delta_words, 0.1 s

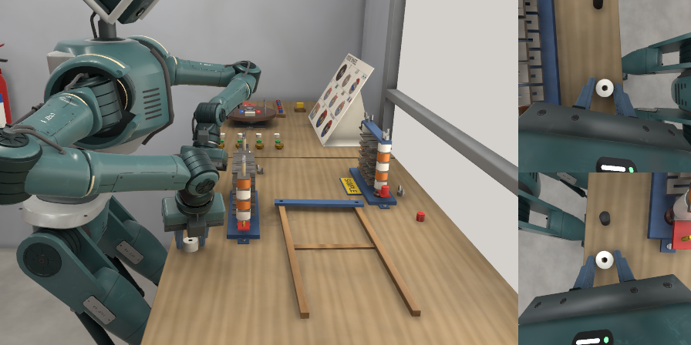R -131 470 906, -14 87 48, 96 0 28, 34. L -143 470 1134, -12 87 -49, -97 0 24, 34. Base. Camera 490, 0 34 94, 100 -1 0

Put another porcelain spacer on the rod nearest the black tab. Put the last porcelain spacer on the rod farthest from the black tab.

R close 34 L right 0 tipaway 0 close 34 B500500500
